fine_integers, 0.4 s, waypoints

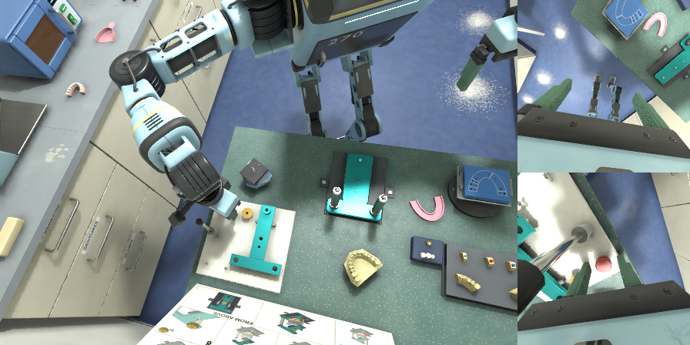R 457 -475 21, 0 0 -100, -73 -69 0, 48. L 420 112 214, 0 0 -100, 0 -100 0, 110. Base. Camera 725 -340 733, -43 -4 -90, 24 96 -15
45686,-47545,2110,28850,-12392,35,4802,41966,11188,21356,31409,24,8,11000,0,0,0

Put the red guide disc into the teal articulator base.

45685,-47558,2099,28852,-12391,46,27,41958,11161,21370,31409,25,7,11000,-3,1,0
